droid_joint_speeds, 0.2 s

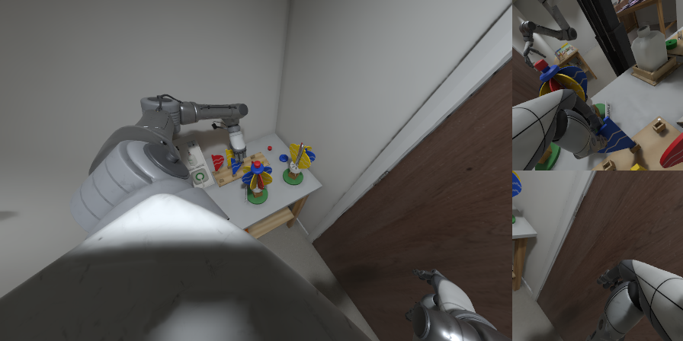R joints -11 14 -15 143 0 -94 18, 409 -264 1020, 0 0 -100, 100 0 0, 104, tips 9 -10 133, 25 112 135, 7 113 135, -11 113 131. L joints 29 67 -48 72 114 -83 -115, 463 526 905, -4 0 -100, 39 92 -2, 0, tips 17 -43 134, 24 -59 134, 6 -58 133, -11 -43 71. Torso joints 914. Base. Head 43 54. Camera 107 53 1604, 43 40 -81, 69 -73 0

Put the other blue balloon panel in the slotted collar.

[0.00, 0.00, 0.00, 0.00, 0.00, 0.00, 0.00, 0.00, 0.000, 0.000, 0.000, 0.000, 0.000, 0.000, 0.000, 0.000, 0.000, 0.000, 0.000, 0.000, 0.00, 0.00, 0.00, 0.00, 0.00, 0.00, 0.00, 1.00, 0.000, -0.006, -0.005, 0.000, 0.000, 0.000, 0.002, 0.002, -0.005, 0.000, 0.000, 0.000, 0.000, 0.000, 0.000, 0.00, 0.00, 0.00]
